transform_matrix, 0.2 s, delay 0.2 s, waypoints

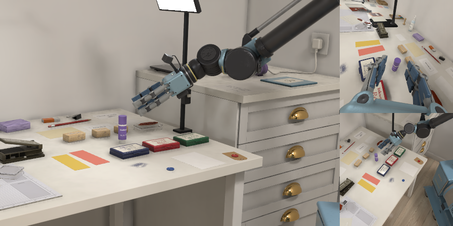R 360 750 127, -18 81 -55, 98 21 0, 60. Camera -1314 484 492, 97 10 -22, 11 -99 3
matrix: -0.118 0.977 -0.179 0.360 0.539 0.214 0.815 0.750 0.834 0.000 -0.551 0.127; gripper: 0.060

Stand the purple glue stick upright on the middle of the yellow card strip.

matrix: -0.118 0.977 -0.177 0.361 0.535 0.213 0.818 0.761 0.837 0.001 -0.548 0.126
